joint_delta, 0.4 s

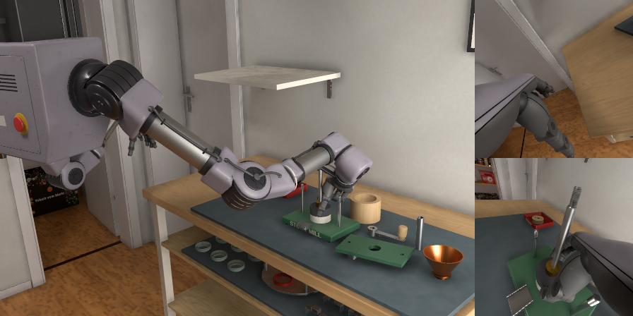R joints 24 41 70 76 -77 -27, 535 -462 76, -12 39 -91, 94 34 2, 58, tips 15 9 124, 24 82 126, 5 81 125, -12 43 56, -28 40 51. L joints 21 2 108 2 -92 1, 556 281 150, 0 0 -100, -100 0 0, 96, tips 15 12 123, 26 -105 124, 5 -106 125, -16 -106 122, -40 -102 103. Torso joints 524. Base. Camera -636 -1012 641, 77 55 -30, 57 -82 -5

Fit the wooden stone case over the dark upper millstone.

R501528551516479549530t500484500i502516500m500518500r500498509l500498507 L500499500499500500500 B500500500
